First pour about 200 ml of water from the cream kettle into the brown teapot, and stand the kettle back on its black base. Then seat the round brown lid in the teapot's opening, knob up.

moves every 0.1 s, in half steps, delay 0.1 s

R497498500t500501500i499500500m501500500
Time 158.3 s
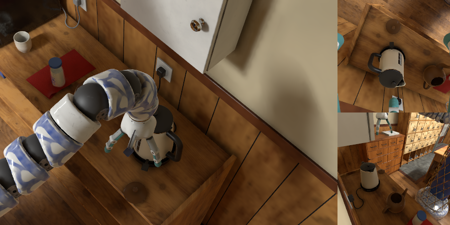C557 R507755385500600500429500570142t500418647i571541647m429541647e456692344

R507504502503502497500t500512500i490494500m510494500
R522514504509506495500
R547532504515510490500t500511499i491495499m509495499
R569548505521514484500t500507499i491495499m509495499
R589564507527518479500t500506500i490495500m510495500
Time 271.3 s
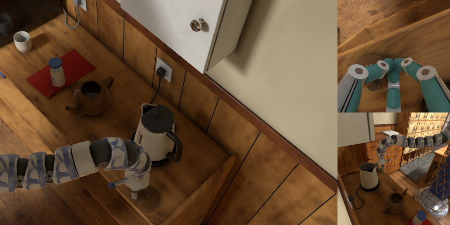C557 R509855391500600500511500599000t500492647i506503648m493504648e445776373

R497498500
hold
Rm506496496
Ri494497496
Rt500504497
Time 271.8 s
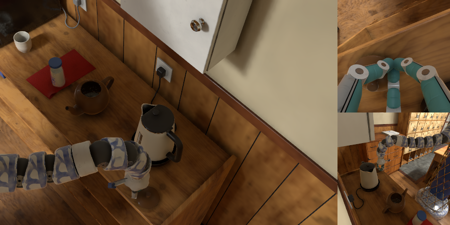C557 R509856391500600500511500599000t500493647i506503648m493503647e445776373

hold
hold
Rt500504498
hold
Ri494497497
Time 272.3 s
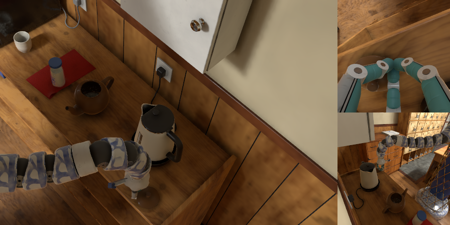C557 R509856391500600500511500599000t500492647i506503647m493503647e445776373

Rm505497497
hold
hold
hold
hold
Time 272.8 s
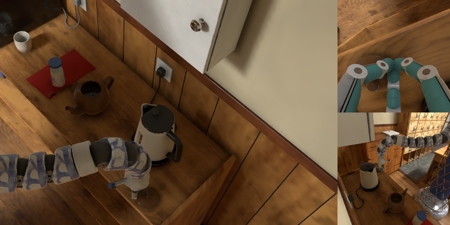C557 R509856391500600500511500599000t500492647i506503647m493503647e445776373

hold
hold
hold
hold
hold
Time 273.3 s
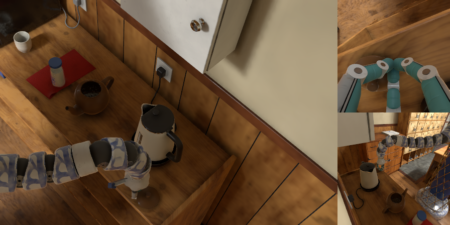C557 R509856391500600500511500599000t500492647i506503647m493503647e445776373

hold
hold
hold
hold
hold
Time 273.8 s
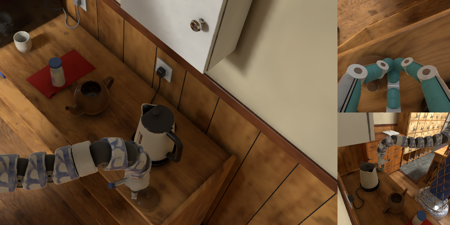C557 R509856391500600500511500599000t500492647i506503647m493503647e445776373

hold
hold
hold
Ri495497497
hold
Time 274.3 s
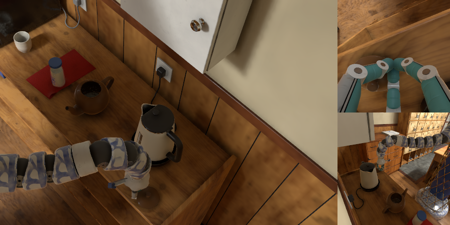C557 R509856391500600500511500599000t500492647i506503647m493503647e445776373

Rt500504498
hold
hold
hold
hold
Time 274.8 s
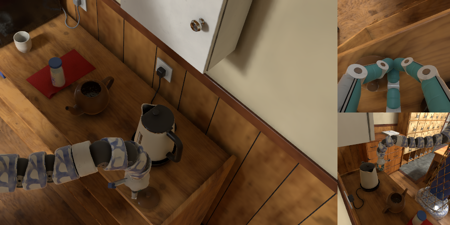C557 R509856391500600500511500599000t500492647i506503647m493503647e445776373

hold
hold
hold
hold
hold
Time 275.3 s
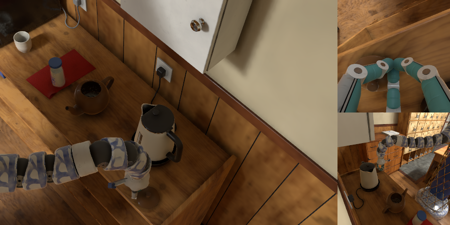C557 R509856391500600500511500599000t500492647i506503647m493503647e445776373

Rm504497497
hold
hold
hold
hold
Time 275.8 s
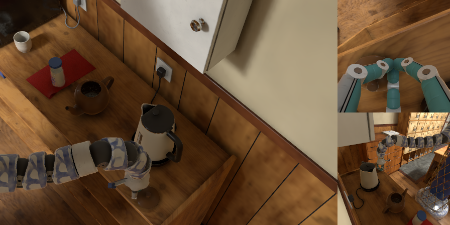C557 R509856391500600500511500599000t500492647i506503647m493503647e445776373

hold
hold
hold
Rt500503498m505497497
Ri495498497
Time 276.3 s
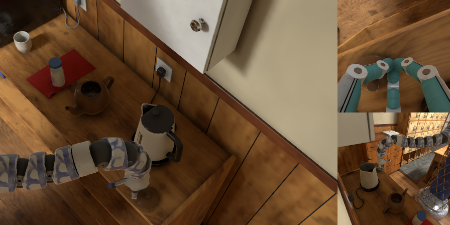C557 R509856391500600500511500599000t500492647i506503647m493503647e445776373

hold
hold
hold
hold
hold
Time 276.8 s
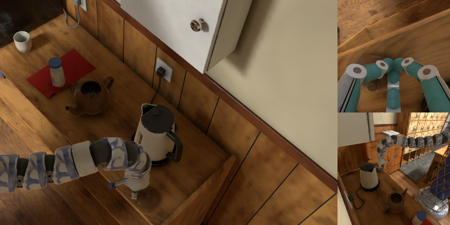C557 R509856391500600500511500599000t500492646i506503647m493503647e445776373

hold
R501492507510502496500t500502499i497499498m503498498
R504486513520504495500t500493500i505503500m495502500
R505482517527506494500t500484500i515509500m485508500
R505480517530506495500i519511500m482510500
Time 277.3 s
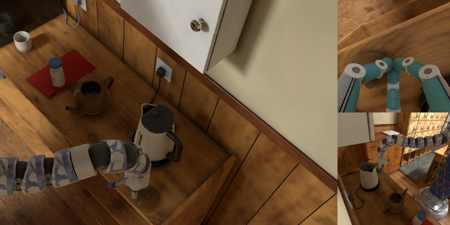C557 R510854393502600508513492599009t500486646i510506647m489505646e445776368

R505482520532508493500t500485500i515509500
R504484523532508493500t500492500m492505500
R503486521532508493500
R505488520532506493500t500499500m500501500
R505490520533506492500
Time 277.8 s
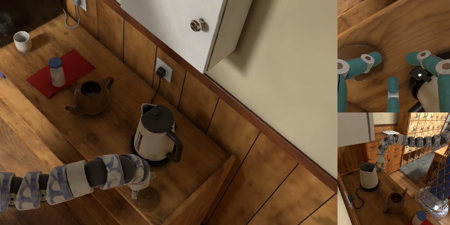C557 R511852398507596528517471594041t500472646i525515647m475513647e443779356

R504492523533506492500i499499500
R504498523533506492500t500501500m501500500
R506502522532508493500
R506506519532508493500
R505508517532508493500
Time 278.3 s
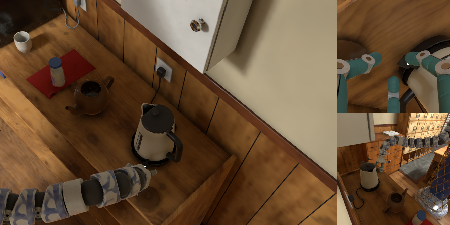C557 R513851403513587548520450584039t500473646i524514647m476514646e441785347

R506508519533508492500
R504510523533506492500
R504512523532506493500
R506512522530506492500
R503514521522504494500
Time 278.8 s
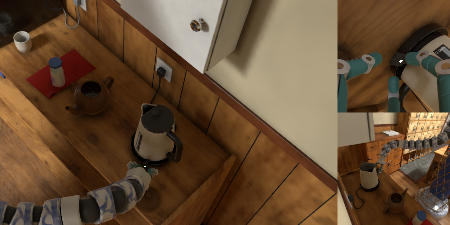C557 R515853408520573565520432570039t500473646i524514647m476514646e438795341

R503514519
R502510514504502499500
hold
R497500503
hold
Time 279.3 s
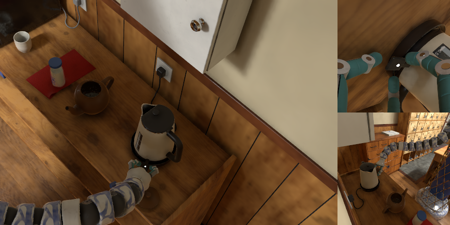C557 R516856411521569569521428566039t500473646i524514647m476514646e438798341

hold
hold
hold
hold
R500498506
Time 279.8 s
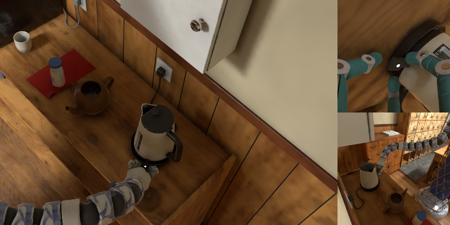C557 R516856411521569569521428566039t500473646i524514647m476514646e437798341

R502498514e508506512
R503498519e512506516
R505498520e510500520
R503496519
R502496514
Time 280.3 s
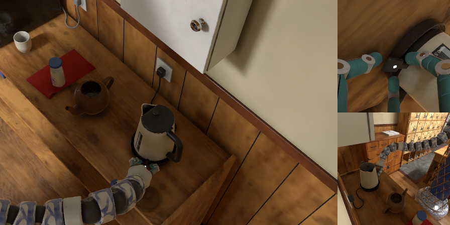C557 R517856414521570569521428566039t500473646i524514647m476514646e439798344

R501492510
R500488506
R497486503
R497486503
R496486501
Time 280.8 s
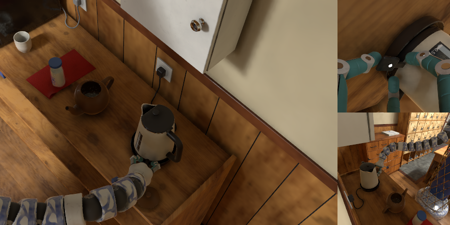C557 R517855415521570569521428566040t500471647i524514647m476514646e439797345

R497486500t500503500
R497486500t500504499
R499488501t500505499
R499492501t500504499
Rt500501500
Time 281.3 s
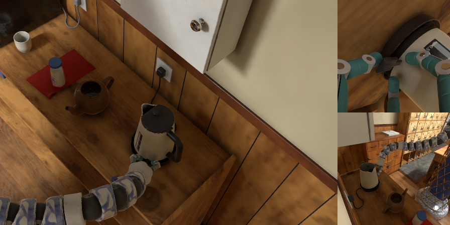C557 R517853416521569569520428566038t500473647i524514647m476514646e439797345

hold
Rt500499500
hold
hold
hold
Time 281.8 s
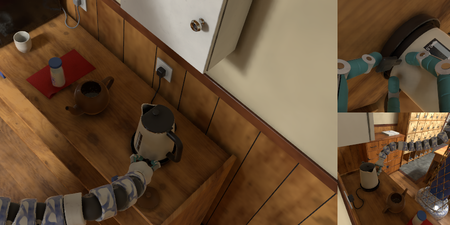C557 R517853415521569569521428566039t500472647i524514647m476514646e439796345

hold
hold
R495498491
R490500482
R488498471
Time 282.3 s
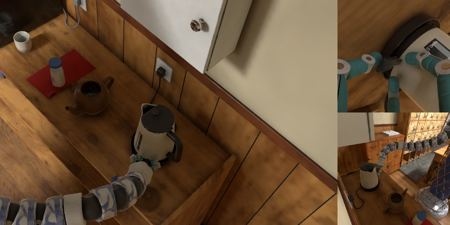C557 R517853415521569569521428566039t500472647i524514647m476514646e439796345

R486492467
R489476467491498502500
R490462471480498505500
R496456471471496507500
R499458472468492507500
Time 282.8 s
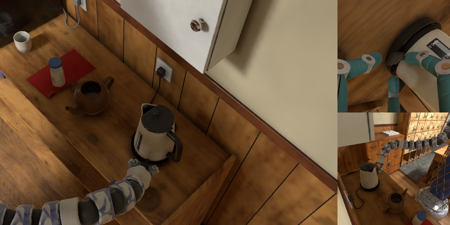C557 R515849408520575563521434572039t500472647i524514647m476514646e439792340

R505460466467492508500
R511460464467490508500e534432542
R509460465467490508500
R509462465466490507500
R508468466466492507500
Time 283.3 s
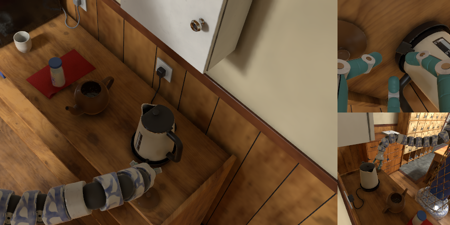C557 R517842400512588545519453586039t500472647i524514647m476514646e445779348

R507472469466492507500
R505482469467492508500
R506486471467492508500
R504486472467492508500
R503490470466494507500
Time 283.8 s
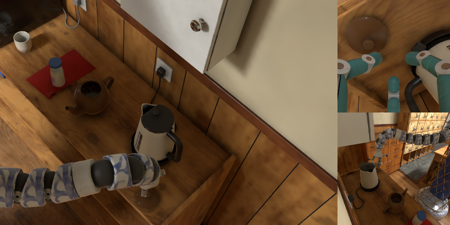C557 R519838393505597524515475596039t500472647i524514647m476514646e450768360

R504488472466494507500
R503490473466494507500
R503490476471494507500
R504490483477494504500
hold
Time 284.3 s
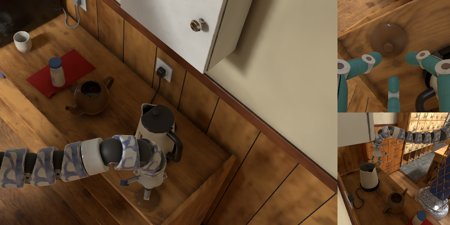C557 R520837388500600504512496599039t500472647i524514647m476514646e454762372

hold
hold
hold
R497496500
hold
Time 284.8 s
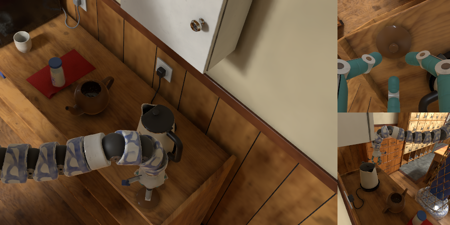C557 R520837387500600500511500599039t500472647i524514647m476514646e455762374

hold
hold
hold
hold
hold
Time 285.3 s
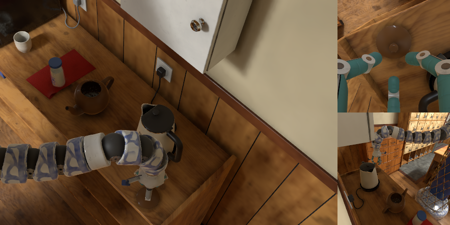C557 R520837387500600501511500599039t500472647i524514647m476514646e455762374

hold
hold
hold
hold
hold
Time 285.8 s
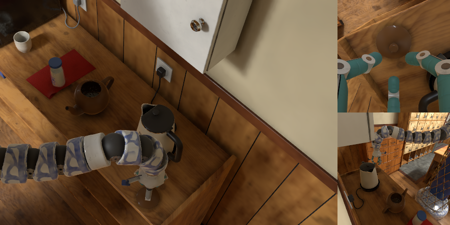C557 R520837387500600501511499599039t500472647i524514647m476514646e455762374

hold
hold
hold
hold
hold
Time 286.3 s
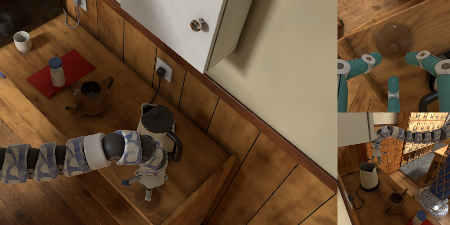C557 R520837387500600501511499599039t500472647i524514647m476514646e455762374

hold
hold
hold
hold
hold
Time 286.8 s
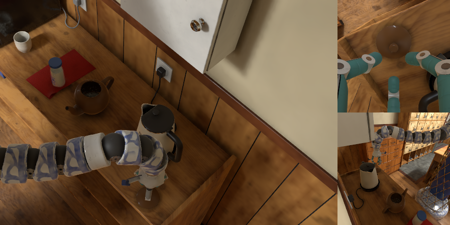C557 R520837387500600501511499599039t500472647i524514647m476514646e455762374

hold
hold
hold
hold
hold
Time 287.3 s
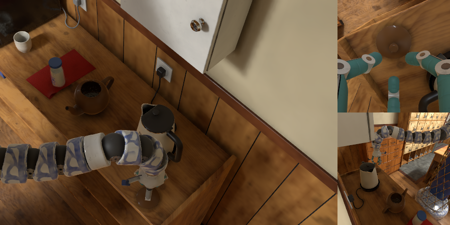C557 R520837387500600501511499599039t500472647i524514647m476514646e455762374

hold
R497520500
R499544501
R500570500499500499500
R499580501
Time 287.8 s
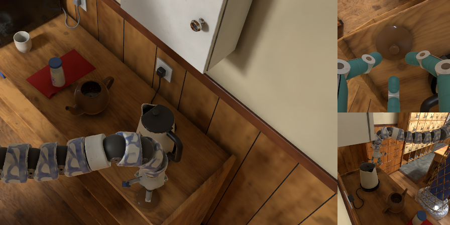C557 R521841387500600500511500599039t500472647i524514647m476514646e455763374

R499570501499502499500
R499550501
R496534501
R497524500
hold
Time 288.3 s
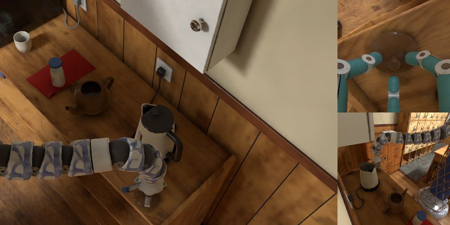C557 R521854387500600500512500599039t500472647i524514647m476514646e456768377

hold
R497500500
Rt500505500i496498500m504498500
hold
Rt500505500i496498500m504498500
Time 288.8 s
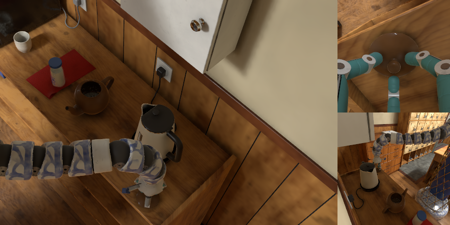C557 R521855387500600500512500599033t500476647i521512647m479512647e456768377

Rt500505500i496497500m504498500
Rt500505500i496497500m504498500
Rt500505500i496497500m504497500
Rt500505500i495498500m504497500
Rt500505500i495498500m504497500
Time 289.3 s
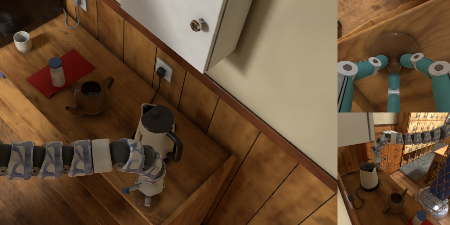C557 R521855387500600500512500599020t500483647i516509647m484509647e456768377

Rt500501500i495498500m504498500
Rt500499500i500500499m505498500
Rt500503499i497497498m503499499
Rt500508497i493495496m506497496
Rt500509497i490494496m506496496
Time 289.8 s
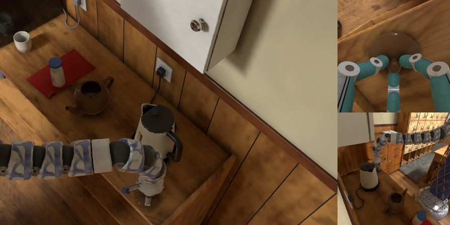C557 R521855387500600500512500599016t500484647i515509647m487508647e456768377

Rm506496496
hold
hold
hold
hold
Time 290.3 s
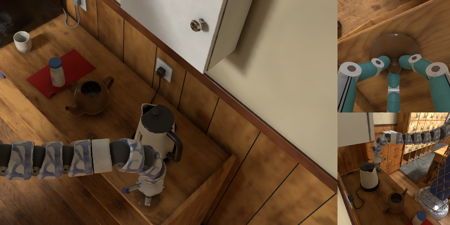C557 R521855387500600500512500599015t500485647i514509647m486508646e456768377

hold
R496486498500498500500
R496472498
R496454501
R494438505
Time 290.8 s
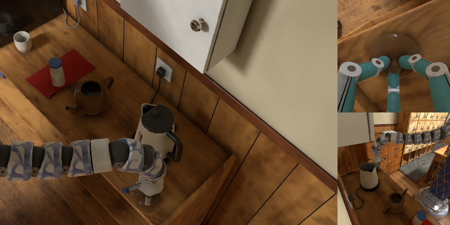C557 R521852386500600500511500599015t500485647i514509647m487508646e456767376

R484424515
R470414524t500508496i490493494m508495496e481484493
R457408536t500509495i489492493m509494495
R445412546i488492493m510494495
R440418559
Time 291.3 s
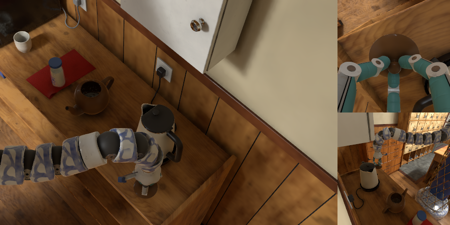C557 R515835392501600500511500599015t500485646i514509647m487507646e450764374

R436426570
R434438580
R434446585
R435456595e471476555
R438464598e466472567
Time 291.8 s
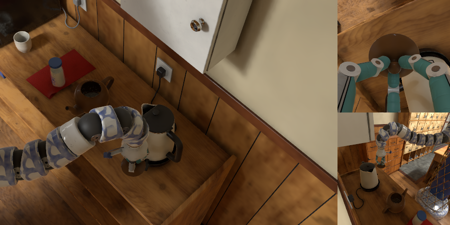C557 R503823408501600500511500599015t500485646i514509647m487507646e444761378

R439468600e463470576
R439474603e464476580
R442478603e463478584
R443482607501500501500e464482586
R446484607
